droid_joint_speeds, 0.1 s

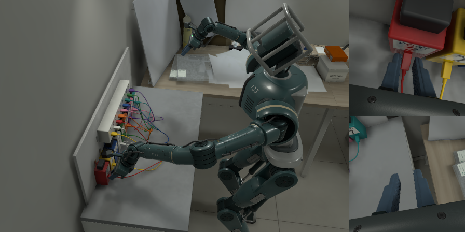R joints 35 78 -11 117 74 -87 28, 461 -408 260, 57 -1 -82, 0 -100 1, 22. L joints 91 38 -117 64 80 -37 38, 684 313 44, 56 0 -83, 1 -100 0, 19. Torso joints 383. Base. Camera 318 1189 1175, 9 -75 -65, -99 -13 2

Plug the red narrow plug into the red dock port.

[-0.01, 0.02, 0.01, 0.01, 0.01, 0.01, 0.00, 0.80, 0.21, 0.24, -0.03, 0.46, -0.20, -0.13, 0.25, 0.83, 0.000, 0.000, 0.000, 0.00]
